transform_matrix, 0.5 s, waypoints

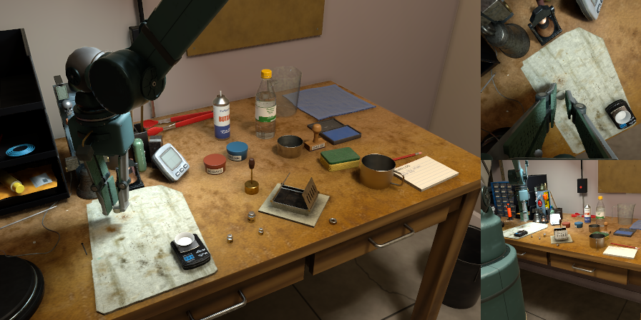R 770 530 855, 0 0 -100, -55 -84 0, 20. Camera -50 590 1426, 78 -35 -52, -42 -91 -1
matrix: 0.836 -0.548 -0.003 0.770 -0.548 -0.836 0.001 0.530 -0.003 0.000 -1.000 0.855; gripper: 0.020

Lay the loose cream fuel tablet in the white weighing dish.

matrix: 0.874 -0.487 -0.002 0.666 -0.487 -0.874 -0.005 0.459 0.001 0.005 -1.000 0.868; gripper: 0.019
